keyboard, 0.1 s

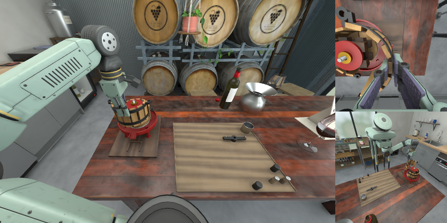R -177 293 351, 0 100 0, -2 0 -100, 9. Base. Head 0 40. Camera 553, 0 64 77, 100 0 0

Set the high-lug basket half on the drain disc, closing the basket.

> a1 f1 x9
